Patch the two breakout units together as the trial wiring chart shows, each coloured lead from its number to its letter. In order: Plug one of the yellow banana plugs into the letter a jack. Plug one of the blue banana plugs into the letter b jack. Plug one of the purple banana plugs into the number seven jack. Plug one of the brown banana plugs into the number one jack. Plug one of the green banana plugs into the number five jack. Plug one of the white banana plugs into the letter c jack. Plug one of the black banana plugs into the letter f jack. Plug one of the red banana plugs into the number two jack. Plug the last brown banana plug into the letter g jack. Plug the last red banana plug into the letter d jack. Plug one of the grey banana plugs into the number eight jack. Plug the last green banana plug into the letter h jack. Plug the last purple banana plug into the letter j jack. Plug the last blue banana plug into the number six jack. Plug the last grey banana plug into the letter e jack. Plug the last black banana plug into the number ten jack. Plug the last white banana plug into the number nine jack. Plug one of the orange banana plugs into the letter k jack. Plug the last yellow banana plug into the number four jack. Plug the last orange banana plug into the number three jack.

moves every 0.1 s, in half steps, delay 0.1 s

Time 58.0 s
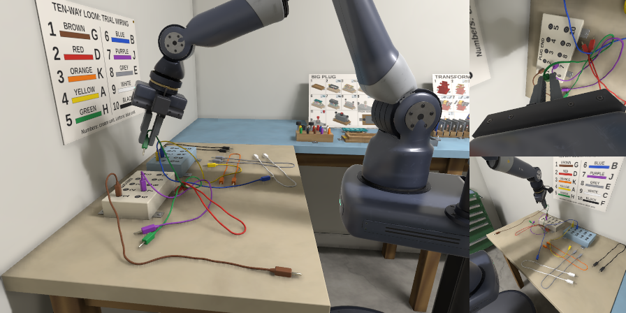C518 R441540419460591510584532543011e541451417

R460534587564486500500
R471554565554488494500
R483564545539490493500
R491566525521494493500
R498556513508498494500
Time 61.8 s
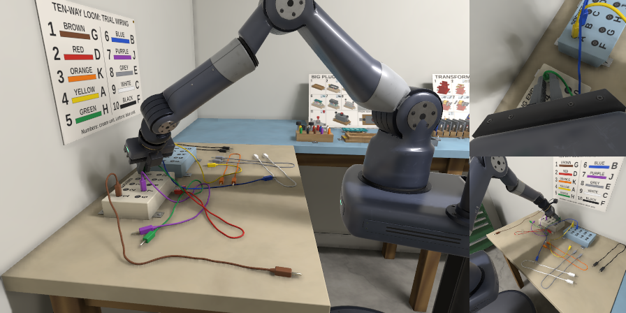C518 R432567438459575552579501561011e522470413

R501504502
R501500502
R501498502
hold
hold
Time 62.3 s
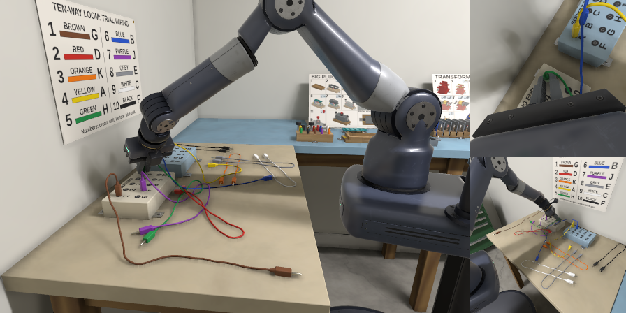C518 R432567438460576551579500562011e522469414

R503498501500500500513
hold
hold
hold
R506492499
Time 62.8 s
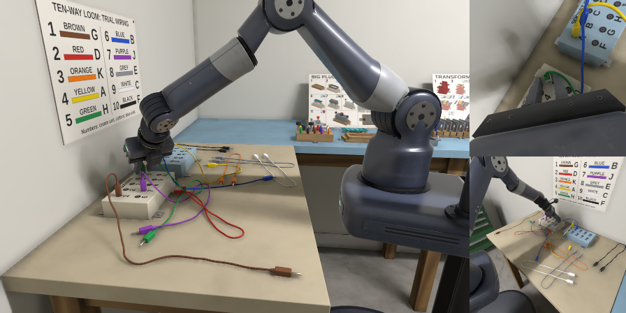C518 R432567438460577551579500562024e522469414

R511478494499498503500
R523462492
R536448495501498502500
R546442501507492496500
R555446509515482490500
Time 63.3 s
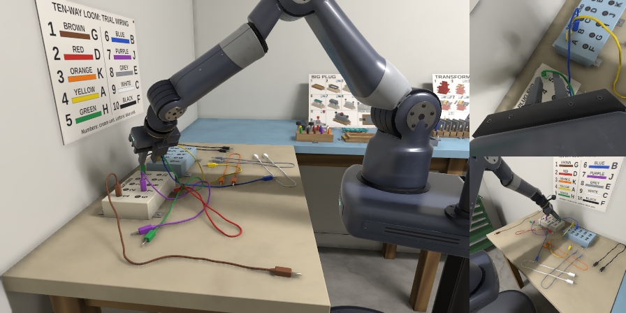C518 R439557437458576551576499564024e530460413

R560454520523474483500
R566460531533466478500
R567468537539462470500
R569476540539460468500
R569482545539462466500
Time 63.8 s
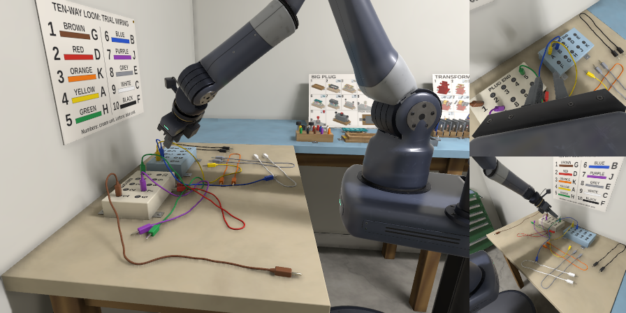C518 R456547444457569558548463579024e543449415

R573488547539462463500
R571492548540462461500
R569496549538464461500
R570500551537466460500
R571502553537466455500
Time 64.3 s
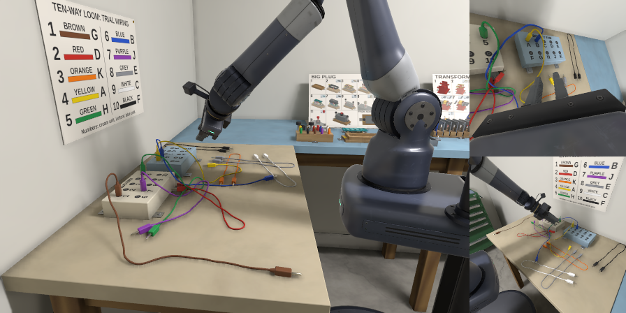C518 R473545456458562566506429570024e551444418

R571502553535466454500
R569504554533468455500
R571506553533468455500
R572506555534468453500
R576508557532470449500
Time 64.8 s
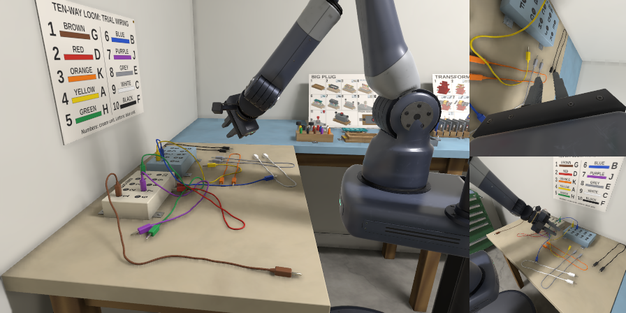C518 R494547472461556573449421533024e558441424

R575510555530472450500
R576512557529472448500
R576516557527472445500
R575522555525472444500
R572530555520474444500
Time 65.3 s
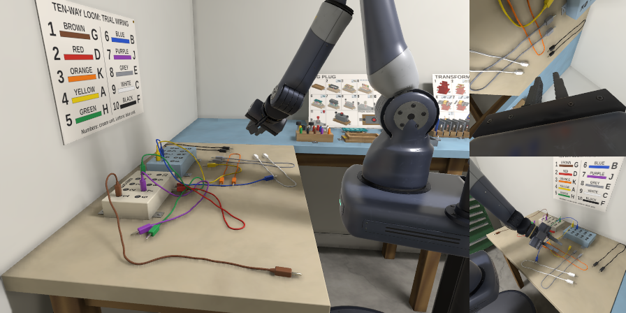C518 R514551487468554578412453496024e561440431

R565542549516476444500
R553550540511476449500
R540556529507480458500
R525554518500490470500
R515550510497496481500
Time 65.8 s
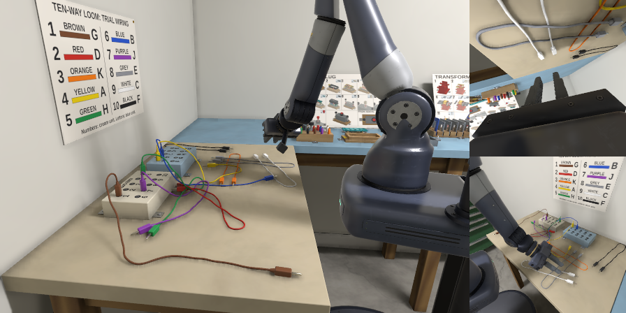C518 R527565497477559577403494476024e553447444

R507540505496500488500
R504526503496500493500
R500510500
R502502499
hold
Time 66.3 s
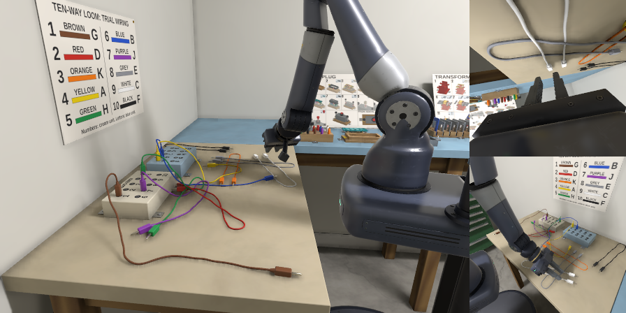C518 R527571497480562576403500475024e549450447

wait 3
R500500500
hold
R500500500
hold
hold
R494506510
R489514522
R487520532
R487522536497498499500
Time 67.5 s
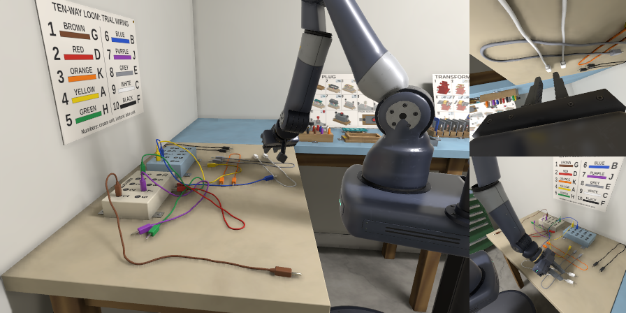C518 R526573500480562576403500475024e546453451

R488520533
R493518524
R496514514
R499510507
hold
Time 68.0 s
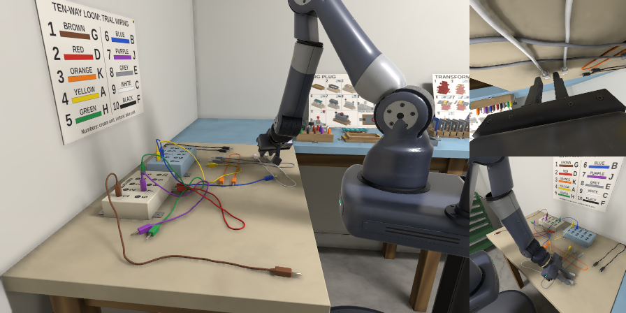C518 R523578507480563575403500474024e545457456

R501500502
hold
hold
R502500499500498500476
hold
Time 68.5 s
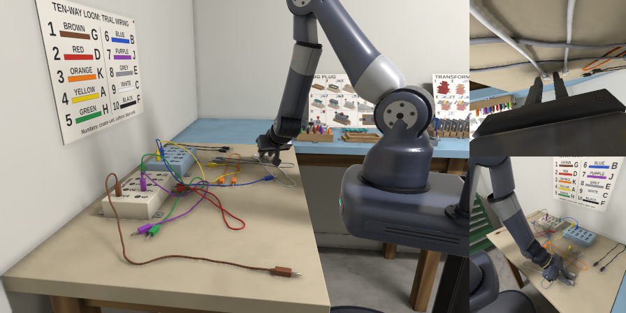C518 R523578507480563575403500474023e545458457

hold
hold
R500496500
R499480498502500504500
R496462497502500508500
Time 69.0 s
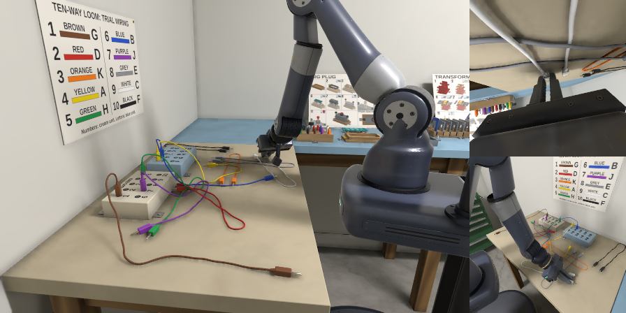C518 R523578507479563575404500474011e546456456

R488446495498504517500
R478438493492506527500
R468436490482510539500
R458436489471514547500
R445440486463514549500
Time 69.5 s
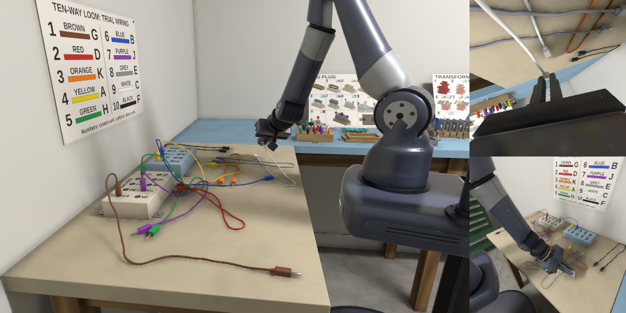C518 R517563505468563571405474481011e559444447

R436442482460514548500
R431448480457512543500
R431458480458510536500
R434464483461510530500
R439470483463508524500
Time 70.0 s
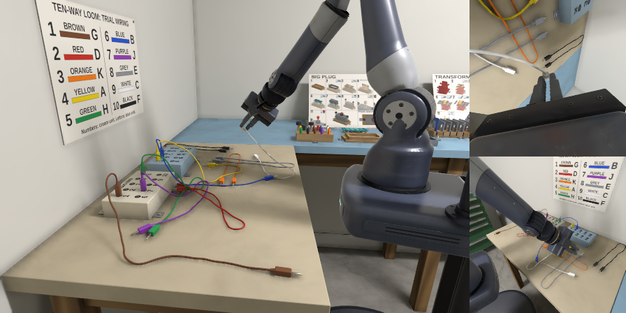C518 R501550501451569553421439506011e568440441

R441474484464506521500
R439474483463504520500
R433476481460504519500
R428478479455504517500
R411480477447504515500
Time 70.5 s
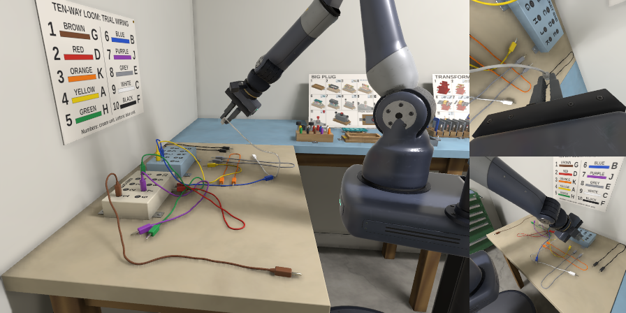C518 R483543496438573528437432538011e566441443

R400480474439504510500
R392488471436504502500
R390498468435502496500
R394512470440502489500
R405526474448502482500
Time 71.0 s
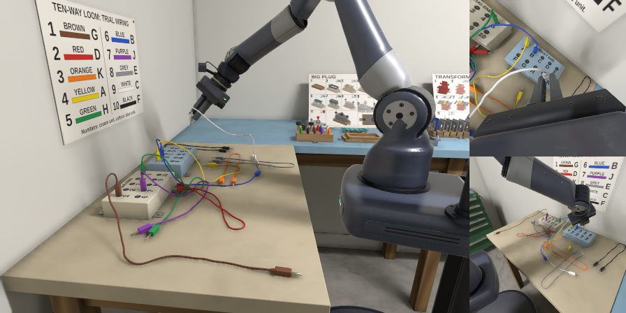C518 R455541489437576487440463571011e548454454

R425546479457502478500
R444558484465502478500
R466560491478502484500
R483556493489500492500
R495544496495500496500
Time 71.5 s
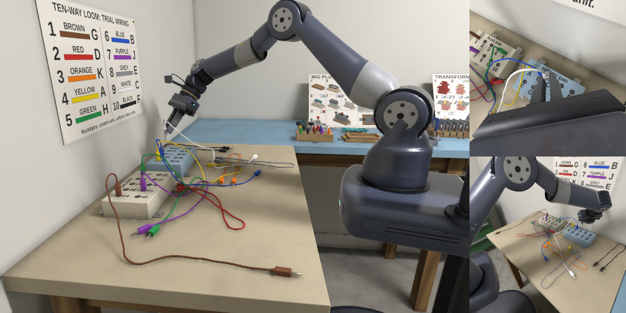C518 R439554484450578463438498579011e532475463

R499532498
R500516500499500498500
hold
hold
hold
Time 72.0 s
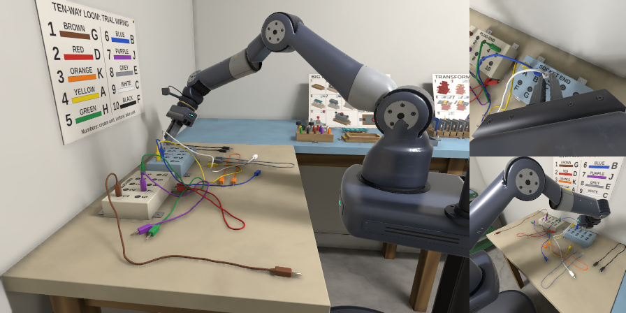C518 R438561484452579462438501579011e530478464

hold
hold
hold
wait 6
R503500501498500501500
R504502503
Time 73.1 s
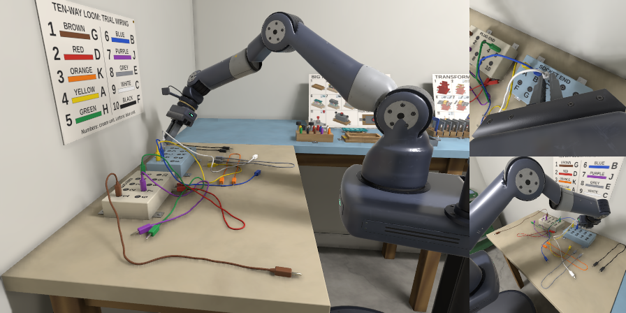C518 R438561484452579461438501579011e530478464

R504506503498500501500
R503506501
R503508501
R502510499
R502512499
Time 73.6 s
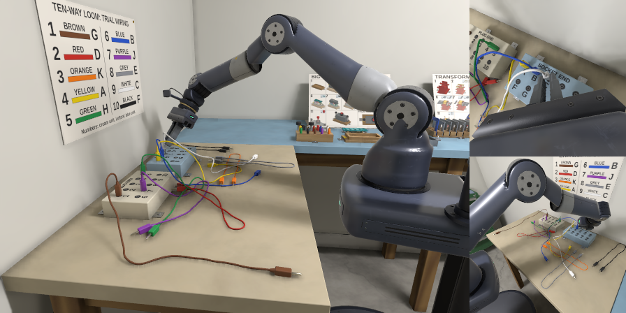C518 R438563485451578461438501578011e530479465

R502514499
hold
hold
hold
hold
R500508500
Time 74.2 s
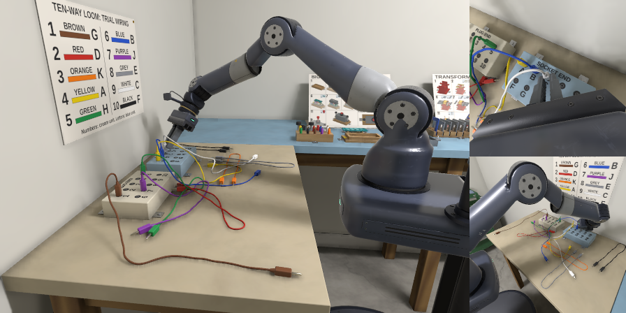C518 R438565485452578461438501578011e529480465

R500518500
R500524500
R500528500
R500526500
hold
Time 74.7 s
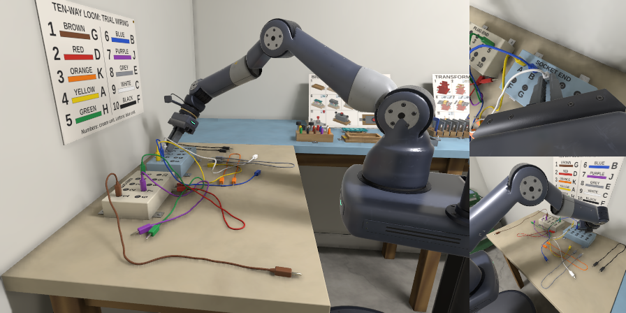C518 R439567485451577460438500578011e529482466

R499518498
R499508498
R499504498
R499500498
R500498500
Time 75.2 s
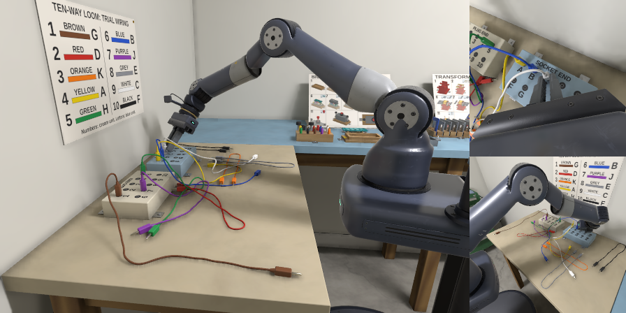C518 R438567485452578461438501578011e529481465

hold
hold
R500498500500500500515
hold
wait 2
R507490501
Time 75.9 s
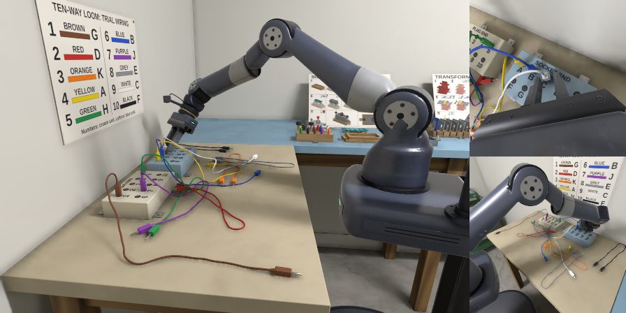C518 R438567485452578460438501578026e529482465

R514474504501502502500
R522454504502504504500
R533438498500506504500
R538432487493514508500
R539436475485524515500
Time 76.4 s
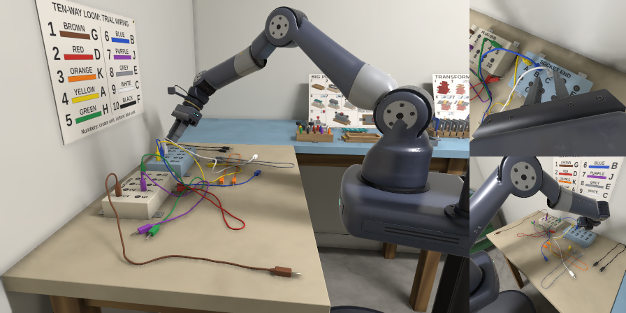C518 R443556485448577462441500581026e536469462

R538444461481536519500
R540452452482544521500
R542458439483552518500
R546466428484554513500
R552476418486556507500
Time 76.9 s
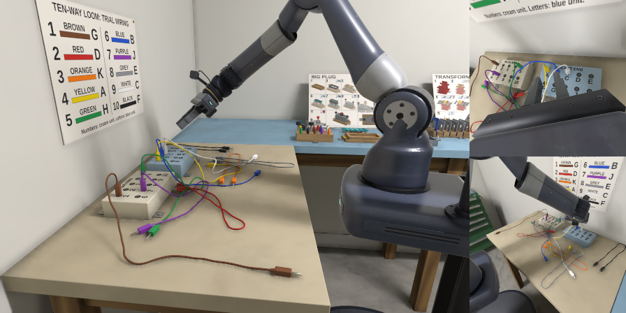C518 R452544474425561474471505596026e549452452

R554486410488556499500
R555496407491550491500
R551504409492544484500
R544506425491534482500
R529506448491522487500
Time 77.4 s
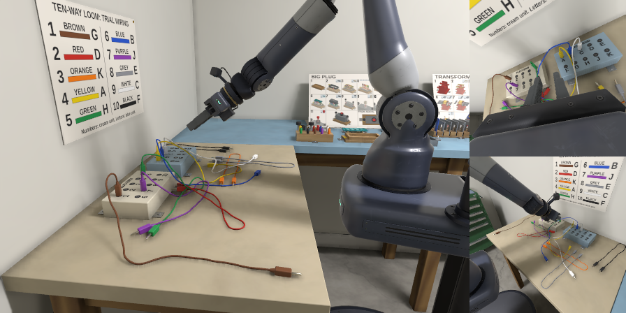C518 R467540448423564508523515596026e566438427

R519506467493514490500
R514506475496510493500
R513502477497508495500
R513502477497510495500
R514504475497510495500
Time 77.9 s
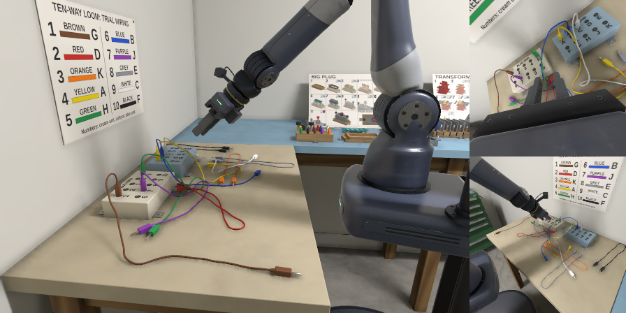C518 R471541440430570513534517592026e568437424

R519506463495514491500
R530510441488524482500
R539514425482530471500
R543526418475532461500
R543538418469532455500
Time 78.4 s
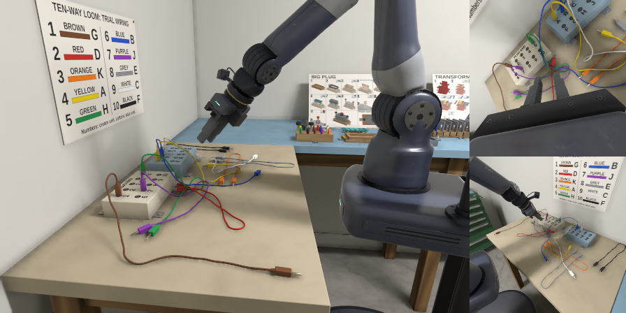C518 R477543427443580519553518583026e570436418

R536548431465530451500
R528552447462530450500
R517556464461530453500
R511556474464526458500
R508556485472520465500
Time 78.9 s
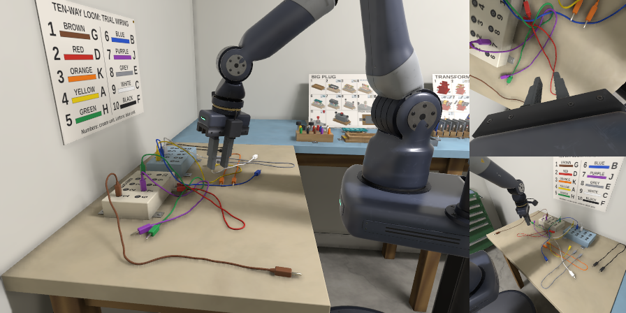C518 R486558409490599497583510556026e552443416

R507554492481514474500
R504546498489508483500
R503532501495502491500
R503516501
hold
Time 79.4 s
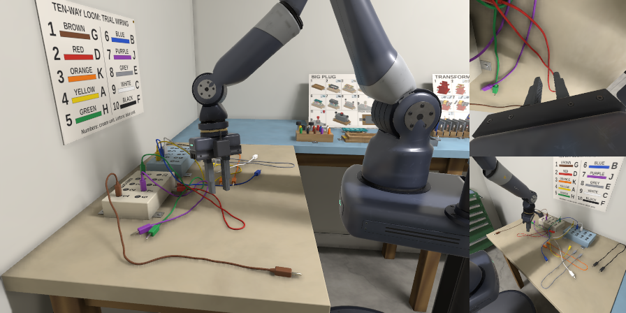C518 R487570407508598485588500548026e541451418

hold
hold
R503508501
R504520500502502499500
R506524499
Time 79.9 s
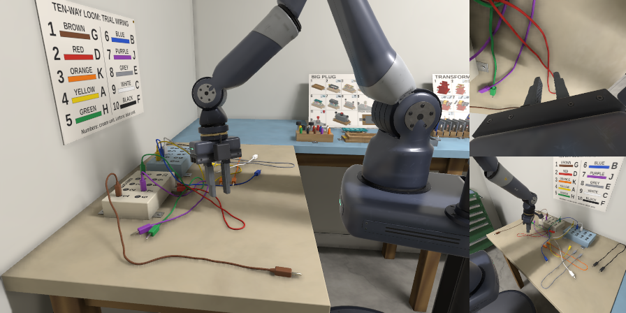C518 R487572407508599485588500547026e540451418

R506524499
R506526499
R504528498
R503526496
R504518498
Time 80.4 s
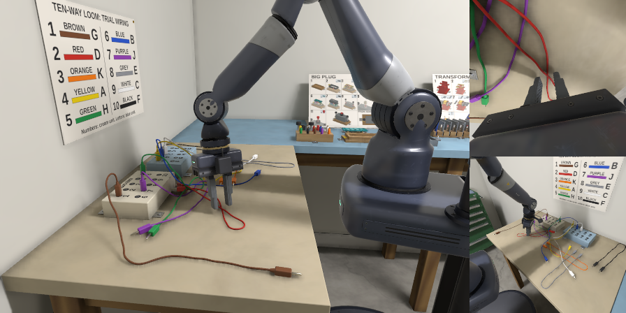C518 R488579406508599485588500547026e537454417

R504508500
R503502501
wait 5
R501500502
hold
hold
R501498502500500500474
hold
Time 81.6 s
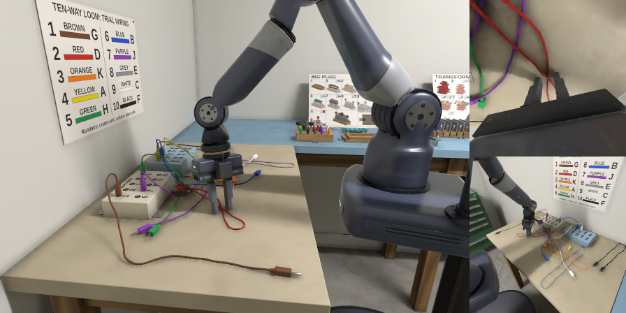C518 R488581406508599485588500547026e535455417

hold
hold
hold
hold
hold
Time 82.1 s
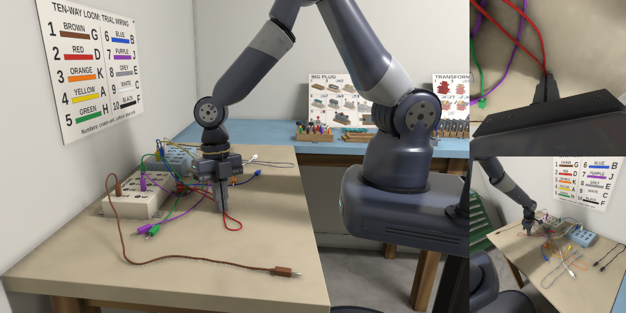C518 R488581406508599485588500547003e535455417

hold
hold
hold
R511494494
R519490485
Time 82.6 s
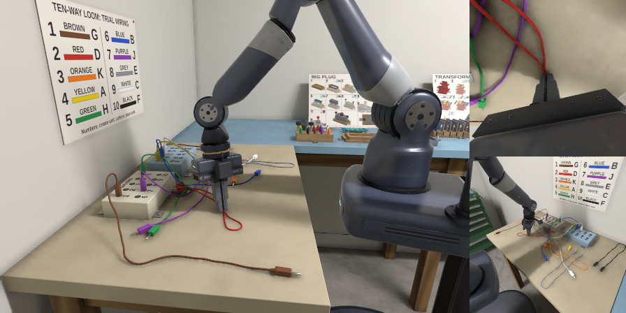C518 R488581406508599485588500547003e535455417

R528488476
R532486471
R537488467
R539492463
R540496461
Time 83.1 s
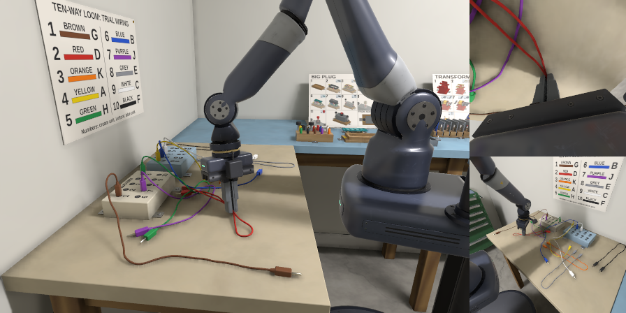C518 R496578398508599486588500547003e541451412

R542496460497500499500
R542500460
R541502462
R536504465
R531506470
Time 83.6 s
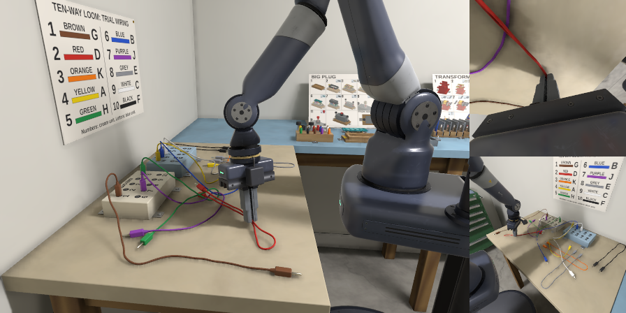C518 R506578387508599485588500547003e546448407

R527508474
R523508479
R516506487
hold
hold
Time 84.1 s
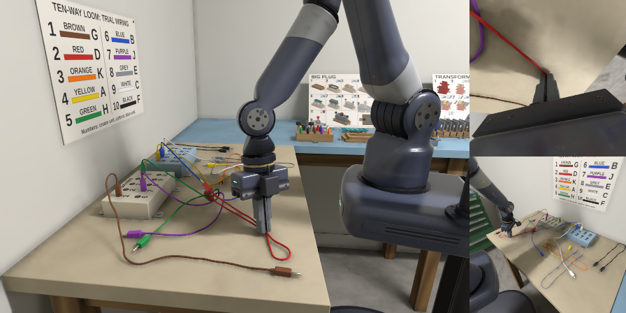C518 R511580382508599485588500547003e547448404

hold
hold
hold
hold
hold
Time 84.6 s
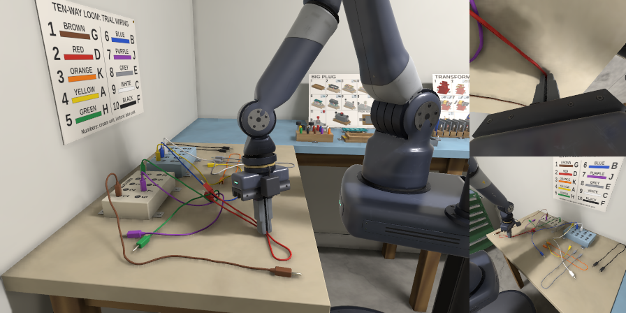C518 R512580382508598485588500547003e547448404

hold
hold
hold
hold
hold
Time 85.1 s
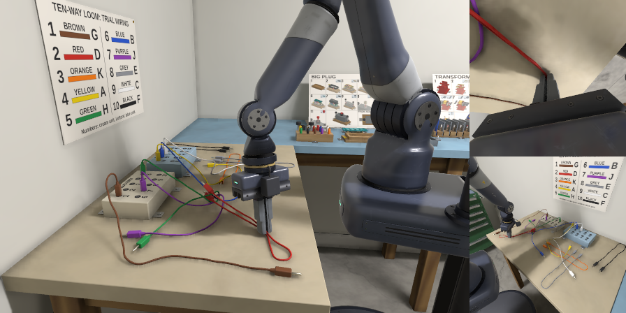C518 R512580382508598485588500547003e547448404

hold
hold
hold
hold
R503498501500500500521
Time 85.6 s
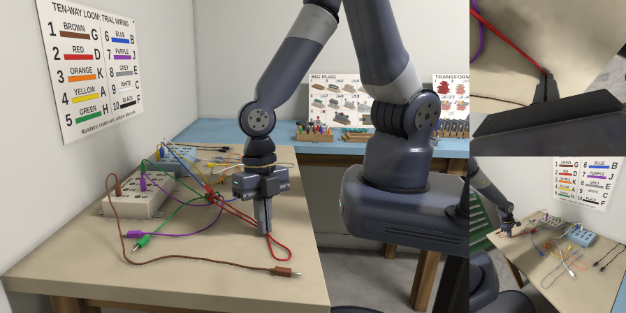C518 R512580382508598485588500547003e547448404

hold
hold
hold
R499496503
R498484510
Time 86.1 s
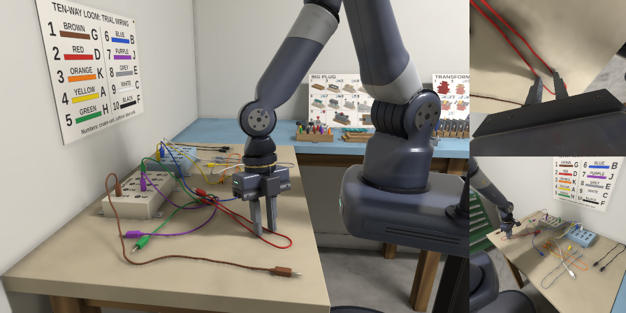C518 R512580382508598485588500547024e547448404

R495468521500496500500
R492460540498490496500
R486458564498482492500
R481460587496474488500
R477464603495468487500
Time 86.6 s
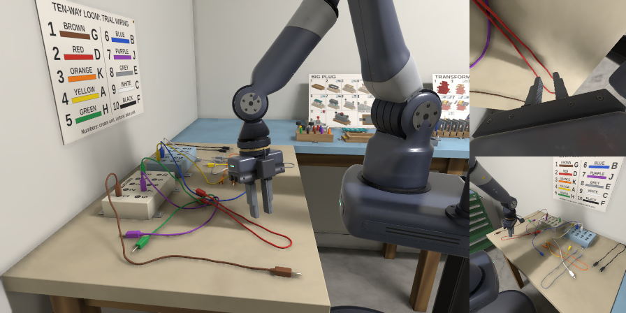C518 R509571392514598485583497556024e550445412

R476468612496464484500
R475474615496462484500
R474478618496460484500
R475482620496460484500
R473484621496462484500
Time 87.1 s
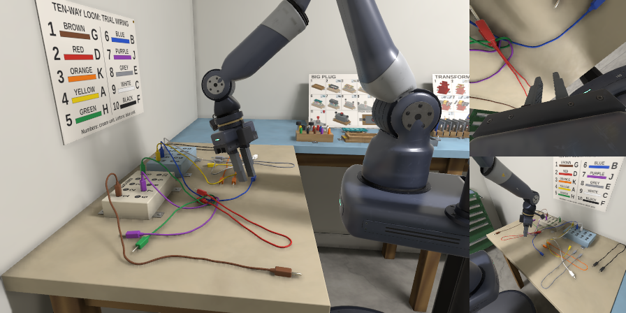C518 R502563423532594488558490581024e543449426

R472486621496462484500
R472490621496460484500
R473492623496460484500
R474494622496460484500
R473496623496458484500
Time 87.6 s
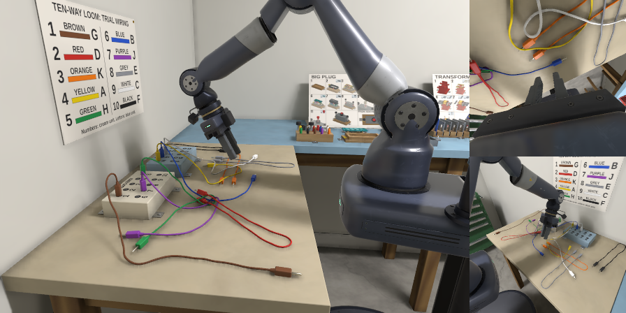C518 R495560456548587498525489596024e532461439

R473500623496460484500
R473502623496460484500
R473504623496458484500
R473508621496460484500
R473512616497462486500
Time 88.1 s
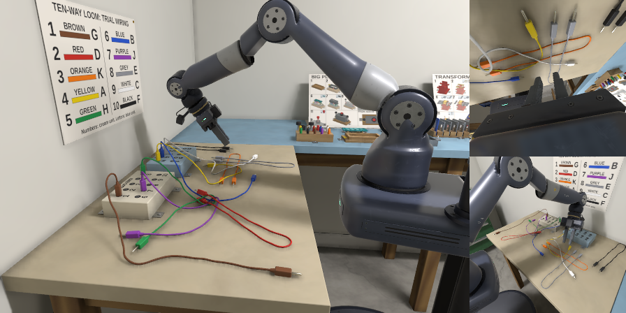C518 R488560489559579514486493599024e523479452

R475516606495464487500
R478520595496468488500
R481524583500474491500
R483526566500482496500
R487530548501490497500
